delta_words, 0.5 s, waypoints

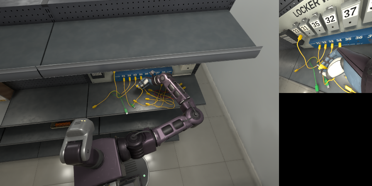R -10 776 504, -81 47 -36, -10 48 87, 9, tips 13 26 104, 18 48 105, 4 48 105, -10 44 102, -23 43 92. Base. Camera 2001, -1 87 50, 100 1 0

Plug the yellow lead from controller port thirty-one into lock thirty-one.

R left 30 up 18 away 22 tipnear 28 cw 14 tipleft 10 close 9t501518494i499489496m500494498r500499500l500501500 B500500500
